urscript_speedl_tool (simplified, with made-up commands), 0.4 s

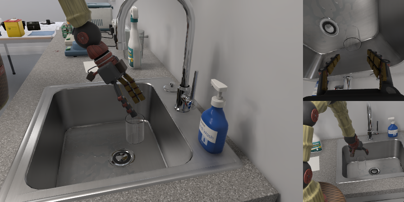R -46 376 648, 53 85 -7, 12 0 99, 96. Camera 524, 1 48 88, 100 -2 0

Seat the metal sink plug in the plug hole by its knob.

speedl(in_tool([-0.173, 0.086, -0.123, -0.04, 0.39, -0.11]), a=5)
rq_move(154)
